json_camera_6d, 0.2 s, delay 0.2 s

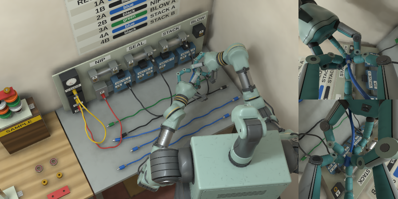R 201 -144 1835, -65 16 74, -57 -75 -34, 11, tips 0 -18 133, 9 8 131, -8 7 131. L 201 -128 1821, 40 -81 43, 56 59 58, 29, tips 0 23 133, 20 -11 132, -19 -11 133. Base. Camera 1761, -1 -51 -86
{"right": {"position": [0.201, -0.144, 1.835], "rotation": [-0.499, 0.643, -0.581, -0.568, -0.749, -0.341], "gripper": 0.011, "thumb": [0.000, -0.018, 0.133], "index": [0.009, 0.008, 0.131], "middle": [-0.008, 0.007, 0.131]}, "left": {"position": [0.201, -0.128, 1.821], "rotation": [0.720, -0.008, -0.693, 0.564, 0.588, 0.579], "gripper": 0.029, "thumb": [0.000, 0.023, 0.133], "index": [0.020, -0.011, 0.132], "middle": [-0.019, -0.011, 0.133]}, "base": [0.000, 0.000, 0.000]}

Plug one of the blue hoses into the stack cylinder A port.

{"right": {"position": [0.201, -0.144, 1.836], "rotation": [-0.499, 0.643, -0.581, -0.568, -0.749, -0.341], "gripper": 0.000, "thumb": [0.000, -0.009, 0.128], "index": [0.004, 0.002, 0.127], "middle": [-0.003, 0.000, 0.126]}, "left": {"position": [0.201, -0.128, 1.821], "rotation": [0.720, -0.009, -0.693, 0.564, 0.589, 0.579], "gripper": 0.019, "thumb": [0.000, 0.017, 0.133], "index": [0.016, -0.009, 0.132], "middle": [-0.015, -0.008, 0.133]}, "base": [0.000, 0.000, 0.000]}
